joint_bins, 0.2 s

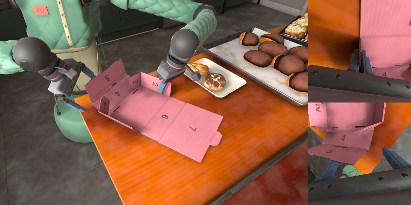R joints 85 21 -83 101 -77 70 -164, 682 185 821, -18 47 -86, 84 -38 -39, 110. L joints 49 71 -43 110 99 -98 71, 651 449 772, -13 -30 -95, 59 -79 17, 6. Torso joints 444. Base. Camera 1241 319 1270, -72 12 -68, 17 99 -1

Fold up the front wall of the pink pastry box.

123 119 132 110 146 138 114 255 129 127 127 128 127 126 129 1 128 128 128 128
